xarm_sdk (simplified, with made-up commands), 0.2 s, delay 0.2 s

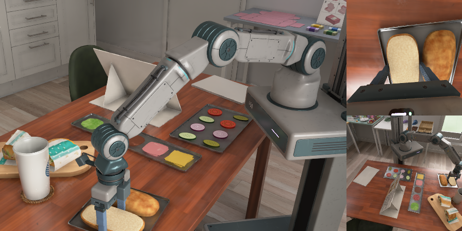R 665 278 28, -1 1 -100, -56 -83 0, 83. Base. Camera 700 1059 717, -20 -87 -45, -98 20 5
arm.set_servo_cartesian([665.4, 278.5, 27.7, -179.8, 0.6, -34.0])
arm.set_gripper_position(641)
base.move(0.0, 0.0, 0.0)

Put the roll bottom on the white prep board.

arm.set_servo_cartesian([665.0, 276.3, 19.6, -179.7, 0.5, -34.0])
base.move(-0.1, 0.0, 0.0)
